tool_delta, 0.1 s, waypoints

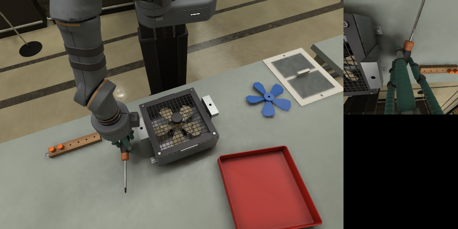R -183 635 254, -1 100 -1, -42 -1 -91, 45. Base. Camera 687, -4 86 50, 100 4 0

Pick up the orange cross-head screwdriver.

R500500427501501500484 B500500500
